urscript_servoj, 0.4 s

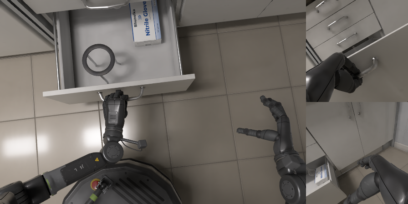R joints 49 35 -45 95 -127 32 -127, 604 -60 541, 0 78 -63, 100 -1 -2, 96, tips 15 -12 123, 21 106 124, 4 106 125, -13 107 122, -28 104 102. L joints -1 18 -24 91 -80 -57 121, 420 299 357, 53 25 -81, -59 -58 -57, 0, tips 14 -37 123, 20 -46 124, 4 -50 122, -12 -47 122, -27 -57 109. Torso joints 62. Camera 395 134 1256, 8 8 -99, 62 -79 -1
servoj([0.8591, 0.6136, -0.7919, 1.6604, -2.2120, 0.5654, -2.2230]) # right
rq_move(0) # right
set_thumb([0.015, -0.012, 0.123]) # right
set_index([0.021, 0.106, 0.124]) # right
set_middle([0.004, 0.106, 0.125]) # right
set_ring([-0.013, 0.107, 0.122]) # right
set_little([-0.028, 0.104, 0.102]) # right
servoj([-0.0118, 0.3066, -0.4171, 1.5893, -1.3915, -0.9929, 2.1143]) # left
rq_move(255) # left
set_thumb([0.014, -0.037, 0.123]) # left
set_index([0.020, -0.046, 0.124]) # left
set_middle([0.004, -0.050, 0.122]) # left
set_ring([-0.012, -0.047, 0.122]) # left
set_little([-0.027, -0.057, 0.109]) # left
set_torso([0.062])

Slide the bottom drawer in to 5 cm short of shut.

servoj([0.8568, 0.6140, -0.7930, 1.6586, -2.2109, 0.5627, -2.2249]) # right
servoj([0.1124, 0.3756, -0.3591, 1.4934, -1.3040, -0.9060, 2.1157]) # left
set_thumb([0.018, -0.057, 0.116]) # left
set_index([0.019, -0.037, 0.120]) # left
set_middle([0.004, -0.048, 0.122]) # left
set_little([-0.028, -0.056, 0.109]) # left
